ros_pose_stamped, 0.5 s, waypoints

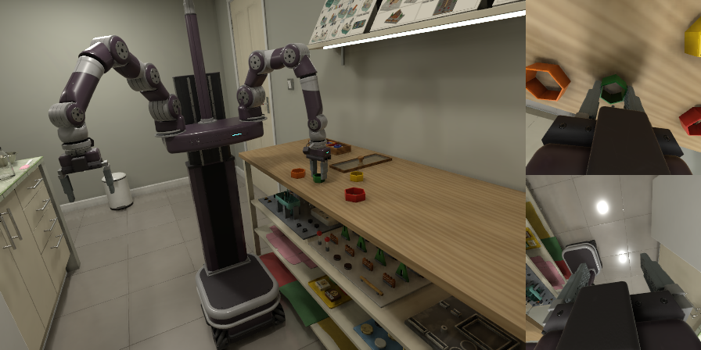R 426 -470 189, 0 0 -100, 0 -100 0, 94. L 343 351 29, 0 -1 -100, 96 26 -1, 44. Base. Camera 1365 -305 478, -88 34 -33, 40 91 -10
right_pose: {position: {x: 0.4259, y: -0.4703, z: 0.1888}, orientation: {x: -1.000, y: 0.000, z: 0.001, w: 0.001}}
right_gripper: {position: 0.0940}
left_pose: {position: {x: 0.3435, y: 0.3509, z: 0.0287}, orientation: {x: 0.607, y: 0.795, z: -0.004, w: 0.001}}
left_gripper: {position: 0.0438}
base: {forward: 0.0000, left: 0.0000, turn_left: 0.000}

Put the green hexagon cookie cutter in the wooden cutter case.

right_pose: {position: {x: 0.4259, y: -0.4699, z: 0.1889}, orientation: {x: -1.000, y: 0.000, z: 0.001, w: 0.000}}
left_pose: {position: {x: 0.3212, y: 0.3743, z: 0.0755}, orientation: {x: 0.607, y: 0.795, z: -0.003, w: -0.004}}
left_gripper: {position: 0.0379}
